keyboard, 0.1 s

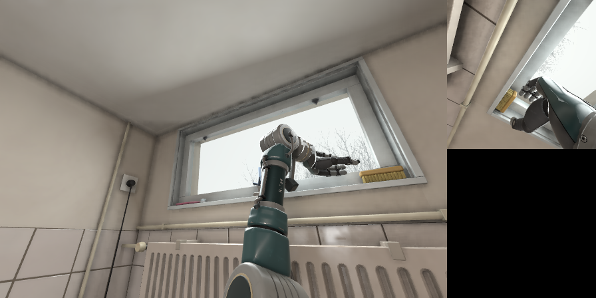R 342 -175 464, 98 11 -14, 15 -1 99, 53, tips 15 14 124, 21 81 126, 4 82 125, -12 80 122, -28 82 109. Camera 1746, 0 -44 90, 100 0 0

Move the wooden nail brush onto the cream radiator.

> d2 f1 w2 x7 thumb 0 -1 0 index 0 -1 0 middle 0 -2 0
